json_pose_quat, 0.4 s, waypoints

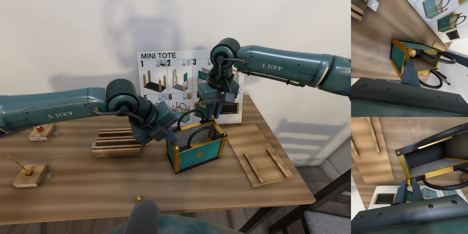R 498 -198 143, 0 0 -100, -15 99 0, 14. L 427 -53 137, 12 -51 -85, 19 -83 52, 0. Base. Head -9 43. Camera 110 -12 523, 72 -11 -69, -15 -99 0
{"right": {"position": [0.498, -0.198, 0.143], "rotation": [0.001, -0.073, 0.997, 0.000], "gripper": 0.014}, "left": {"position": [0.427, -0.053, 0.137], "rotation": [0.269, 0.957, 0.107, 0.031], "gripper": 0.000}, "base": [0.000, 0.000, 0.000], "head": [-0.154, 0.758]}

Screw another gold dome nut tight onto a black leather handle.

{"right": {"position": [0.499, -0.198, 0.143], "rotation": [0.002, 0.372, 0.928, -0.001], "gripper": 0.000}, "left": {"position": [0.427, -0.053, 0.133], "rotation": [0.266, 0.957, 0.107, 0.030]}, "head": [-0.155, 0.758]}
